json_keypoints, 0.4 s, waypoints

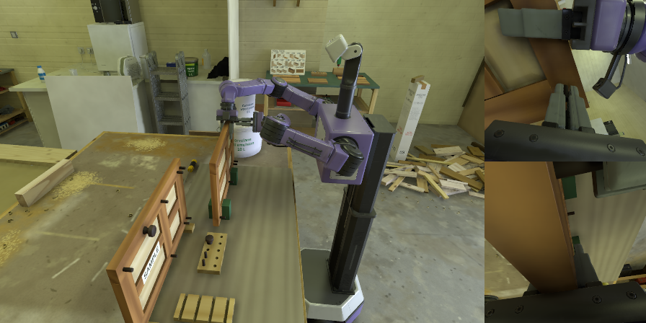R 554 11 284, 0 38 -93, -100 0 0, 28. L 512 -97 314, 100 0 -1, 1 -51 86, 9. Base. Camera 363 1205 866, 9 -86 -51, -100 -10 0
{"right": {"points": [553.7, -34.7, 394.8, 578.2, 10.6, 283.8, 529.8, 10.7, 283.6]}, "left": {"points": [392.1, -97.1, 315.2, 512.2, -104.5, 326.7, 512.1, -90.1, 302.0]}, "base": [0.0, 0.0, 0.000]}

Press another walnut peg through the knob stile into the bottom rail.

{"right": {"points": [557.0, -33.7, 381.1, 575.5, 13.0, 270.5, 537.2, 12.9, 270.7]}, "left": {"points": [407.8, -96.6, 313.2, 527.8, -101.8, 321.6, 527.8, -91.8, 304.3]}, "base": [0.4, 0.0, -0.001]}
